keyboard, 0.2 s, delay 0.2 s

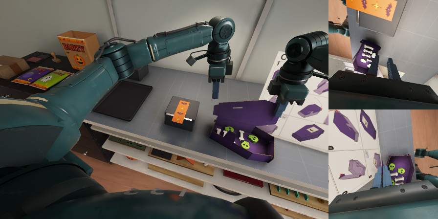R 377 340 332, 16 98 -10, -30 -5 -95, 3. L 190 324 417, 17 98 -10, 30 5 95, 24. Base. Head 31 45. Camera 1308, 0 70 71, 100 0 0

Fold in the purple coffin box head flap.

R> a2 s4 z15
